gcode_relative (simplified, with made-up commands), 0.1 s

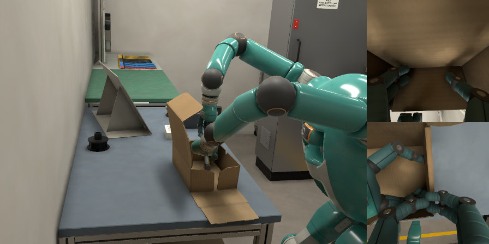R 492 -124 85, 3 -10 -100, 16 -98 10, 0, tips 0 -6 129, 12 3 130, -12 3 130. L 524 -103 29, 13 -75 -65, 99 11 8, 72, tips 0 44 145, 12 -44 146, -12 -45 146. Base. Camera 697 1136 566, -9 -95 -31, -100 8 5

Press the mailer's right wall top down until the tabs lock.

T1 G91 G1 X0.1 Y0.0 Z4.1 A0.0 B0.0 C0.0 S0.5
T2 G91 G1 X0.0 Y0.0 Z0.0 A0.0 B0.0 C0.0 S72.8
